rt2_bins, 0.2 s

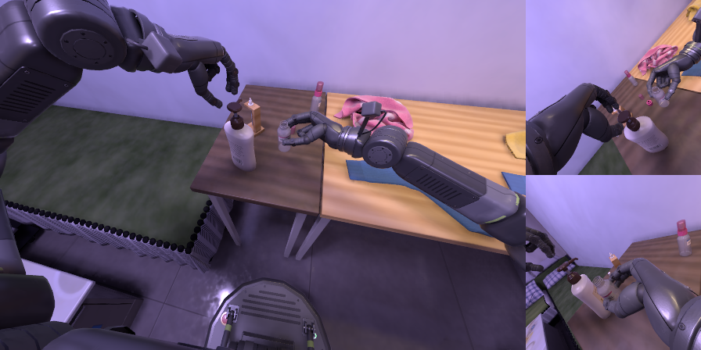R 529 12 135, -15 91 -38, 98 20 9, 29, tips 15 24 124, 24 67 126, 5 67 125, -10 41 57, -22 41 52. L 506 150 253, 26 -15 -95, -83 47 -30, 28, tips 15 -25 124, 24 -68 126, 6 -68 125, -10 -40 66, -21 -39 60. Base. Camera 164 12 459, 57 11 -81, 14 -99 -3

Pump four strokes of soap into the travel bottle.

0 141 150 137 118 122 154 218 128 128 128 128 128 128 128 128 128 128 128 128 128 128 128 128 128 128 128 128 128 180 128 128 128 128 128 128 128 128 128 128 128 128 128 128 128 128 128 128
